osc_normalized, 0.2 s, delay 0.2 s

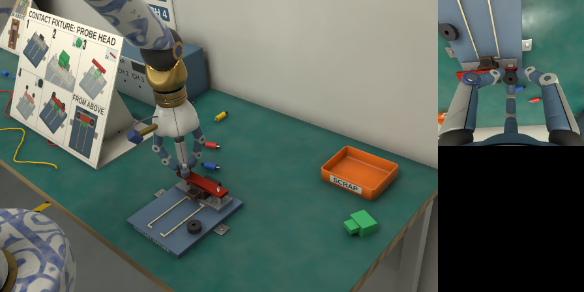R 502 16 69, 0 0 -100, 59 81 0, 22, tips 0 -19 146, 16 10 146, -16 9 147. Base. Camera 8 -615 651, 57 60 -57, 67 -73 -11

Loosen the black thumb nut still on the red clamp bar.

[0.000, 0.000, 0.000, 0.000, -0.006, 0.663, 0.90, 0.000, 0.000, 0.000, 0.000, 0.000, 0.000, 0.000, 0.000, 0.000, 0.000, 0.000, 0.000]
